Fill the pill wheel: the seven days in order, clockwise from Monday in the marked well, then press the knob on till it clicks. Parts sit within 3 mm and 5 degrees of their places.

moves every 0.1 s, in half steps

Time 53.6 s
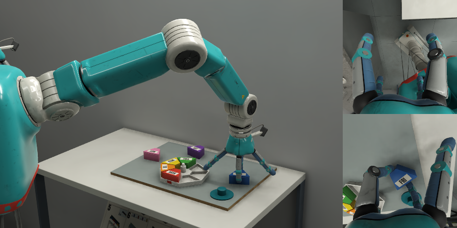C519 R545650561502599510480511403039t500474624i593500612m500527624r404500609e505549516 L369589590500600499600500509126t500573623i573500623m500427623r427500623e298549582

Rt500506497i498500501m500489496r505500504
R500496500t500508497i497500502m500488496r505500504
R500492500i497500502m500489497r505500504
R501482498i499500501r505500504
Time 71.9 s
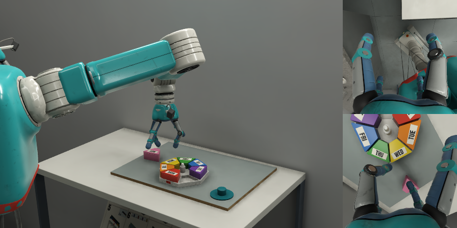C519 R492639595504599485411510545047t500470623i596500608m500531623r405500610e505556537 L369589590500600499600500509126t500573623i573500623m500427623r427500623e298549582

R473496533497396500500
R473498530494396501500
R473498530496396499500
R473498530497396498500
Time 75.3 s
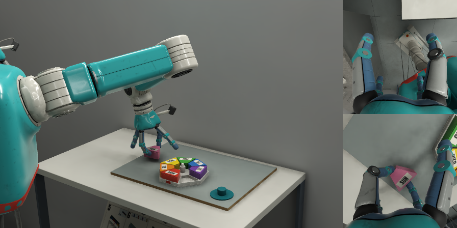C519 R482647607520598498444510418038t500476623i588500615m500527623r412500616e501562550 L369589590500600499600500509126t500573623i573500623m500427623r427500623e298549582

R498446499i494500504r502500501
R503444490500496500500i494500504
R511454476500490500500i494500503
R522468457500480500500
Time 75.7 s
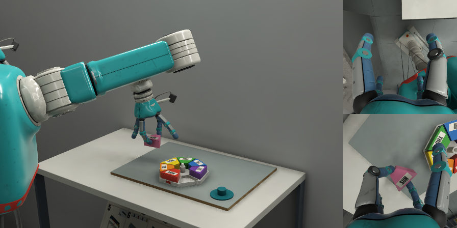C519 R484637604520598500448511415038t500476623i581500619m500527623r417500619e503558545 L369589590500600499600500509126t500573623i573500623m500427623r427500623e298549582

R534484433500470500500
R543496415499462502500
R549498404499456502500
R551498401500454500500
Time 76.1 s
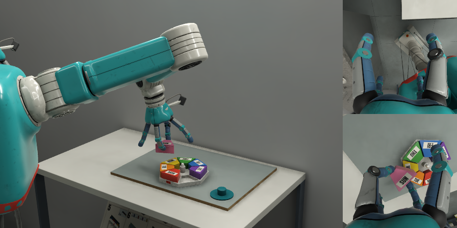C519 R492636589519598505471510405038t500476623i580500619m500527623r417500619e506552525 L369589590500600499600500509126t500573623i573500623m500427623r427500623e298549582

R550498398500452500500e486468380
R550500402500454500500
R545500412499458502500
R534498433499470502500
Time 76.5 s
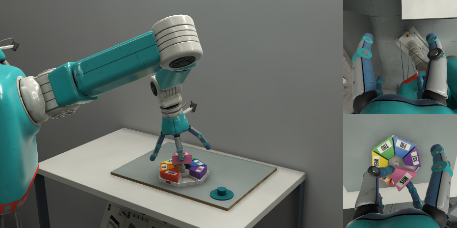C519 R504636566516598511508510401038t500476623i580500619m500527623r417500619e501545501 L369589589500600499600500509126t500573623i573500623m500427623r427500623e298549582

R518500466500484500500
R508502486500492500500
R504502491500494500500
R508498486e489478504
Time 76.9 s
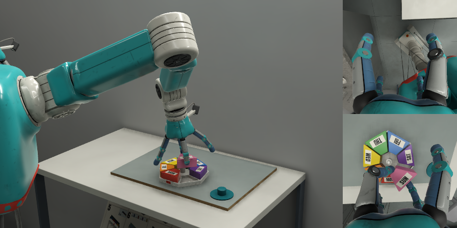C519 R506637563516598513514511402038t500476623i580500619m500527623r417500619e499543496 L369589590500600499600500509126t500573623i573500623m500427623r427500623e298549582

R511496486500498497500e481450526
R507498490500496497500e477438545
R499506494500494500500e478446553
R500512497e489472542
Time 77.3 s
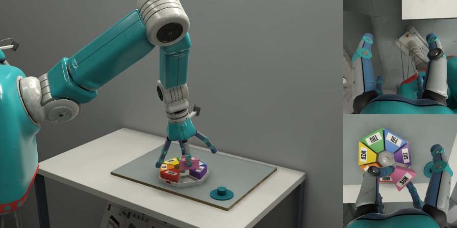C519 R507638561516598513517510402038t500476623i580500619m500527623r417500619e494532504 L369589590500600499600500509126t500573623i573500623m500427623r427500623e298549582

R500512497
R501506498
hold
hold
hold
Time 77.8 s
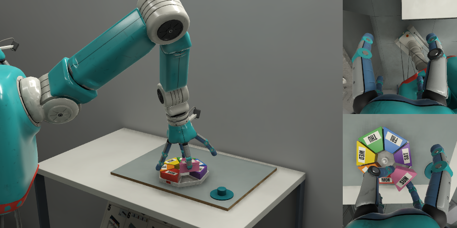C519 R507639561516598513517510402038t500476623i580500619m500527623r417500619e495531507 L369589590500600499600500509126t500573623i573500623m500427623r427500623e298549582

R497506500
R496514502497498500500
R497520500
R500524500
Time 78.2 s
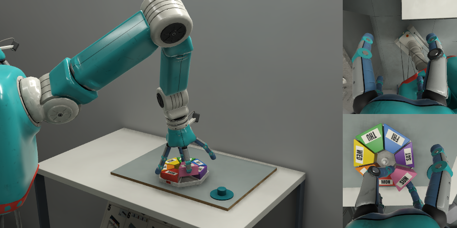C519 R507643561515598512518509402038t500476623i580500619m500527623r417500619e496533509 L369589590500600499600500509126t500573623i573500623m500427623r427500623e298549582

R500524500
R500518500
R500514500
R501512498
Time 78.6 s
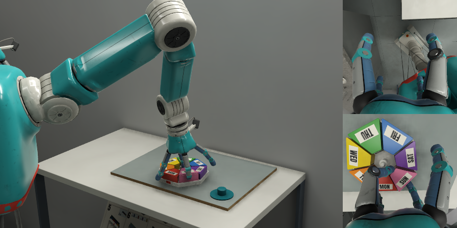C519 R507648561515598512518509402038t500476623i580500619m500527623r417500619e498536511 L369589590500600499600500509126t500573623i573500623m500427623r427500623e298549582

R501510498
R498506499
R498502499
hold
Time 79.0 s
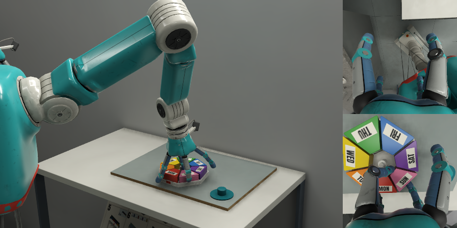C519 R507649561515598512518509402038t500476623i580500619m500527623r417500619e499537512 L369589590500600499600500509126t500573623i573500623m500427623r427500623e298549582

hold
Rt500504499m500495499r498500499
Rt500500501m500499500r499500500
Rt500498500m500501500
Rt500497500m500503500
Rt500496499m500504500r501500500
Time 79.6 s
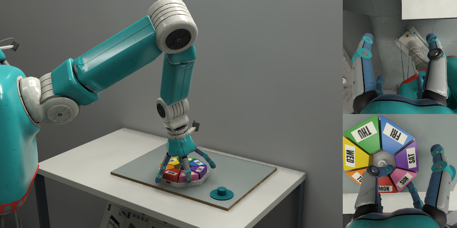C519 R506649561515598512518509402043t500473624i580500619m500529624r417500619e499537512 L369589590500600499600500509126t500573623i573500623m500427623r427500623e298549582

Rt500496500i501500499r500500501
Rt500496500i502500499m500501500
Rt500496500
R500492500t500496500r499500499
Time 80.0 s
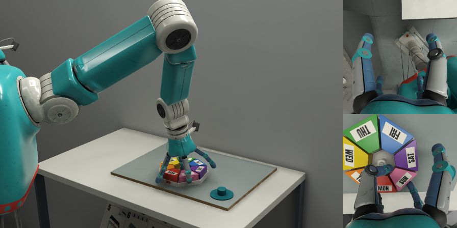C519 R507649561515598512518509402047t500471623i581500618m500531624r418500619e499537512 L369589590500600499600500509126t500573623i573500623m500427623r427500623e298549582

R500482500t500496500
R500470500
R500460500t500497501
R504458495500508500500t500501500i507500496r495500497
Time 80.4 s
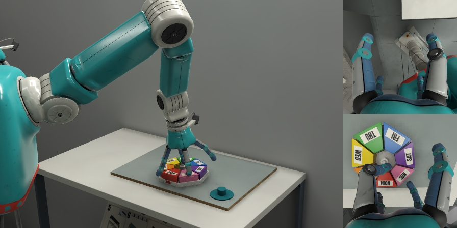C519 R507643561516598512517509402051t500467623i582500618m500531624r420500620e497534510 L369589590500600499600500509126t500573623i573500623m500427623r427500623e298549582

R510464490499522502500i511500493r490500494
R519476481496540505500t500502500i511500493r486500490
R531490471497562508500i507500495r490500492
R539498464497578510500i505500496r494500496
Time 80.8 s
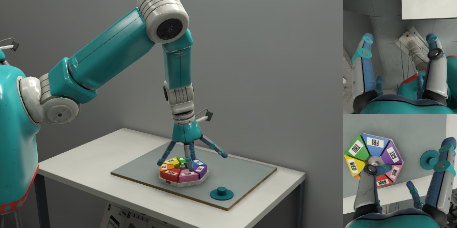C519 R512639556514599505480507402049t500469623i593500611m500531624r409500613e494531507 L369589590500600499600500509126t500573623i573500623m500427623r427500623e298549582

R545498459499590512500r497500497
R548498456500594513500r497500497
R548498456502596511500r496500496
R545498459503592510500
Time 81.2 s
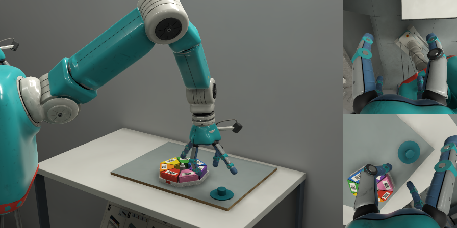C519 R522639547506600498420503440049t500469623i596500609m500531624r406500610e494531506 L369589590500600499600500509126t500573623i573500623m500427623r427500623e298549582

R541498461506584509500
R534502468505568506500
R525508476504550505500
R515516486503530502500
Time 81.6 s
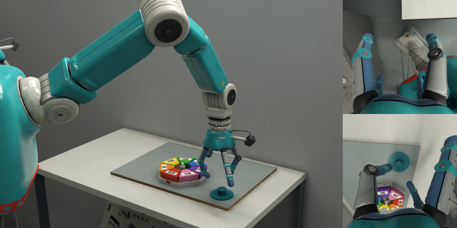C519 R529640541500600500402500482049t500469623i596500609m500531624r404500608e495533505 L369589590500600499600500509126t500573623i573500623m500427623r427500623e298549582

R506520495
R501516498
hold
R498500499500500500500
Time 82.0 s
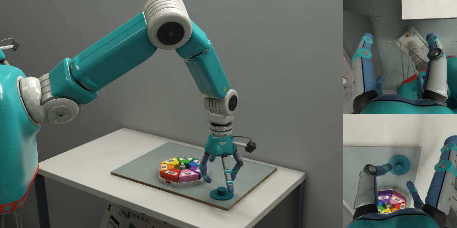C519 R529644541500600500401500485049t500469623i596500609m500531624r404500608e497534506 L369589590500600499600500509126t500573623i573500623m500427623r427500623e298549582

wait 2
R501498498
Rt500504500m500495500
R503506500t500505500m500494500
R504516501t500505500
